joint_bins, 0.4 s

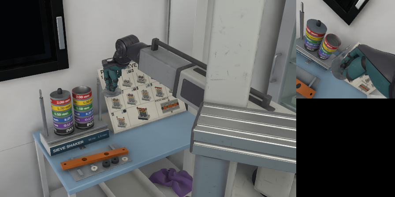R joints -60 98 151 -7 -61 11, 422 638 263, 0 -1 -100, 64 77 0, 10, tips 16 35 121, 23 61 122, 6 59 122, -8 28 65, -17 31 56. Torso joints 679. Base. Camera -677 154 814, 86 26 -45, 30 -96 2

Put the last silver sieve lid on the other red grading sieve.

114 131 188 119 123 143 0 128 127 129 128 128 128 128 128 128 128 129 127 128 128 128 128 128 128 128
